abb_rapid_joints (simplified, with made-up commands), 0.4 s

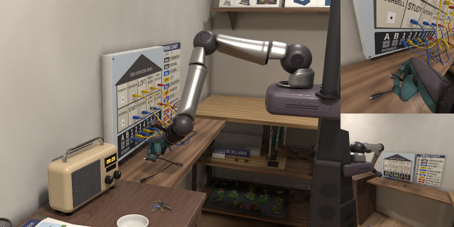R joints -6 81 33 89 58 -65 -3, 588 183 67, 36 17 -92, 59 -80 8, 1, tips 18 35 106, 19 56 107, 6 45 63, -10 43 56, -22 42 51. Torso joints 865. Base. Camera 32 1565 624, 31 -92 -24, -95 -32 1
MoveAbsJ [-6.3,81.3,32.5,88.9,57.7,-64.6,-3.2], v10, fine, tool0;
g_MoveTo 1.0;
Set_thumb [17.8,34.6,105.9];
Set_index [18.6,55.8,107.5];
Set_middle [6.2,45.5,62.9];
Set_ring [-10.2,42.5,56.1];
Set_little [-21.9,41.6,50.8];
Set_torso [865.3];
Set_base [0.0,0.0,0.0];

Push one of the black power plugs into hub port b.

MoveAbsJ [-5.8,83.0,35.0,78.0,72.5,-72.9,-5.6], v150, fine, tool0;
g_MoveTo 0.0;
Set_thumb [18.9,42.6,102.0];
Set_index [20.3,47.9,102.7];
Set_middle [6.2,45.0,63.2];
Set_ring [-10.6,42.0,56.3];
Set_little [-21.5,41.6,50.7];
